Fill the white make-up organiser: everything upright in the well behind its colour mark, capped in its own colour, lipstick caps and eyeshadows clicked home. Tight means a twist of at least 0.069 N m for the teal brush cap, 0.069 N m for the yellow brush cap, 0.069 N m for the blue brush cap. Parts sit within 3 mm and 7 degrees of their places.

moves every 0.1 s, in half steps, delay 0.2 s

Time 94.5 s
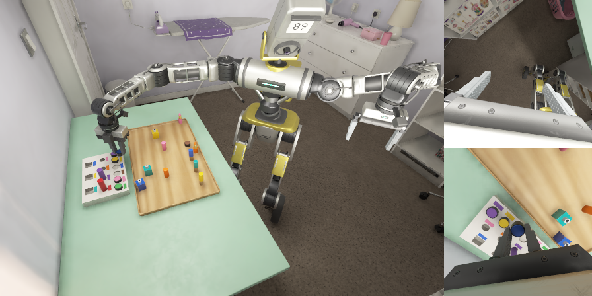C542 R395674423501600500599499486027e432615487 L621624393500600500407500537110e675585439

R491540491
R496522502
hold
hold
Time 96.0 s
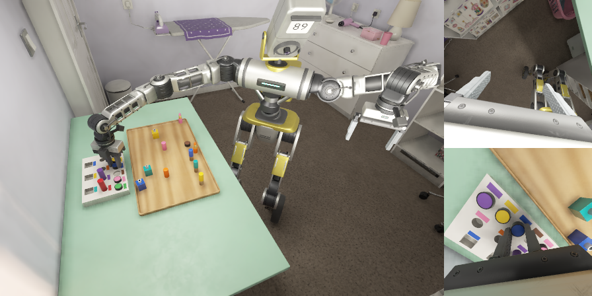C542 R391686418500600500599500486027e438621472 L621624393500600500407500537110e675585439

R500512500
R500524500
R500538500
R500550500
R500550502
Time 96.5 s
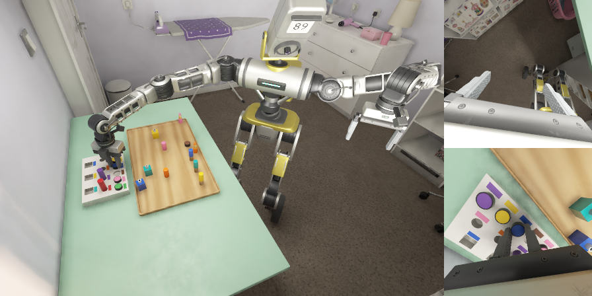C542 R391686418499600499599501486027e438621471 L622623393500600500407500537110e675585439

hold
R500546502
hold
hold
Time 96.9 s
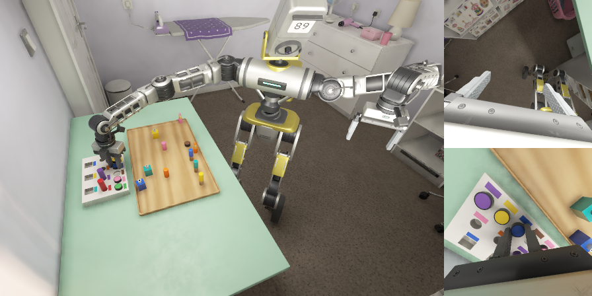C542 R391687418499600499599501486027e439622470 L622624394500600500407500537110e675585439

R500520502
R500500502
R500496502
R500494502
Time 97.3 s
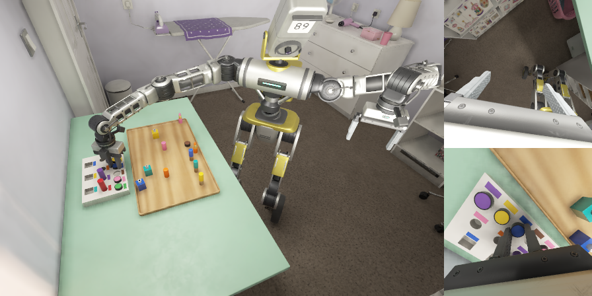C542 R391687418499600499599501486027e439622471 L622624394500600500407500537110e675586439

hold
hold
R500494502500500498510
hold
hold
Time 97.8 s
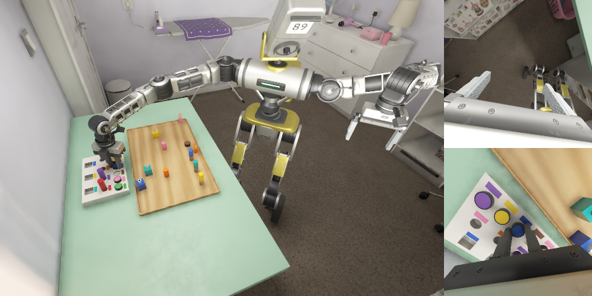C542 R391687418499600500599501486027e438621472 L621623393500600500407500537110e675585439

hold
hold
hold
R502486500
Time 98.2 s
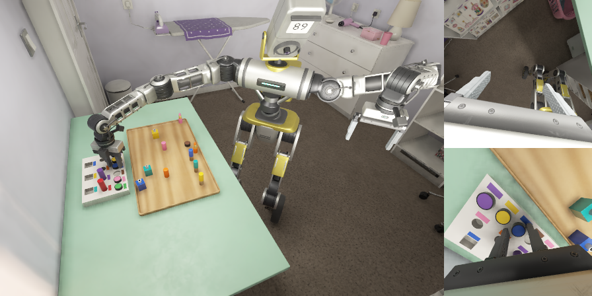C542 R391686418500600500599500486037e438621472 L621623393500600500407500537110e675585439

R506468502
R521452509
R541446519
R562450528
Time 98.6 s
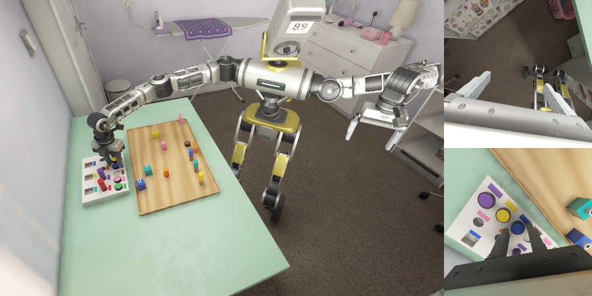C542 R392683418500600500599500486037e437619473 L621623393500600500407500537110e675585439

R582460535
R596474540
R600486542
R602496544
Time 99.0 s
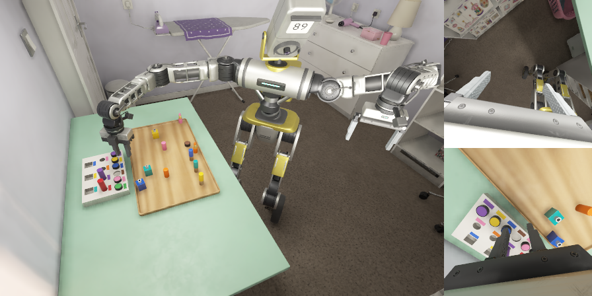C542 R404673423500600499599500486037e432615490 L621624393500600500407500537110e675585439

R602500544
R602502542
R602502542502500498497
R602502542
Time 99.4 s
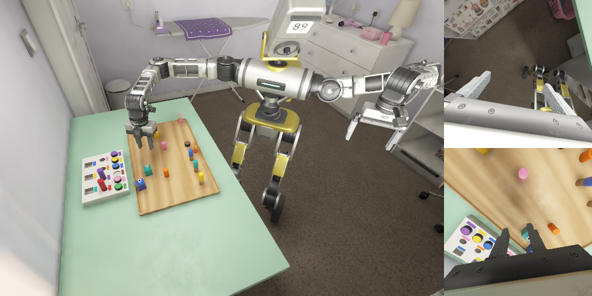C542 R426671432499600499599501486037e431614504 L621623393500600500407500537110e675585439

R600500542
R600502540
R600502542
R598504540
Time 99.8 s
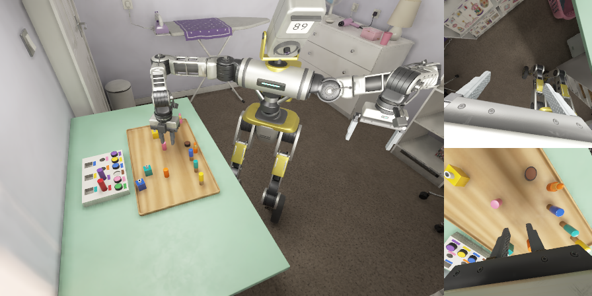C542 R447671441499600500599501487034e431614511 L621624393500600500407500537110e675585439

R592508538e497496490
R567518526
R533524514500500500500
R512522505
